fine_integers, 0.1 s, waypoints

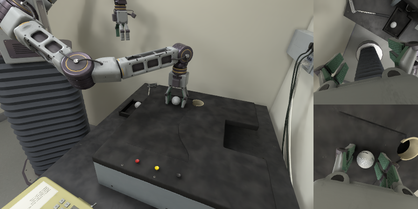R 639 -529 915, -1 0 -100, 70 -71 -1, 66. L 503 -71 1134, 0 0 -100, 0 -100 0, 112. Camera 256 -1142 1328, 35 78 -52, 92 -40 3
63860,-52927,91455,-29055,-11881,137,6623,50341,-7119,113360,-31400,-18,16,11200

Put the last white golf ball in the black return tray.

63880,-52924,91499,-29066,-11970,49,3019,50314,-7083,113361,-31406,-16,5,11200
